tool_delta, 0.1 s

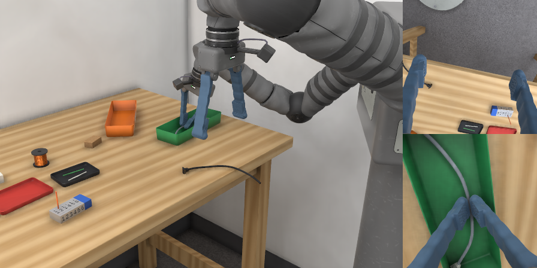R -48 575 1400, -28 95 11, -77 -29 57, 2. L 40 361 885, 0 100 0, -62 0 -78, 124. Camera 601, 0 40 92, 100 0 0

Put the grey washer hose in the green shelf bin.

R500500501500500500512 L500500500
